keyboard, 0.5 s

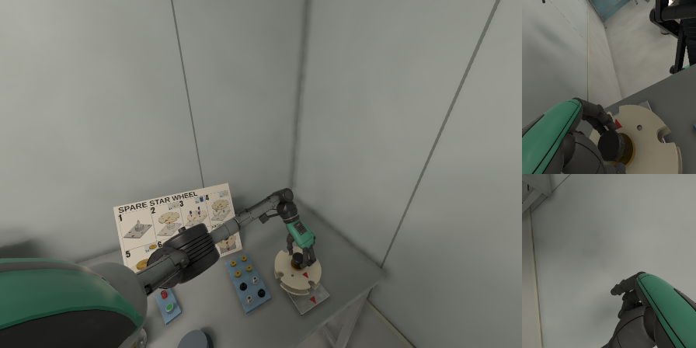R 597 354 -176, 37 93 0, 32 -13 94, 64, tips 15 -7 124, 15 101 125, 6 44 74, -10 41 66, -21 39 60. L 126 529 423, 0 100 1, -65 -1 76, 44, tips 14 -16 124, 25 -74 125, 6 -76 126, -10 -42 56, -22 -42 51. Base. Head 28 25. Camera 1488, 0 43 90, 100 1 0

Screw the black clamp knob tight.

L> w2 q57 z13 thumb 1 2 0 index -1 -4 0 middle 1 -3 0 ring 0 0 6 little 0 1 6
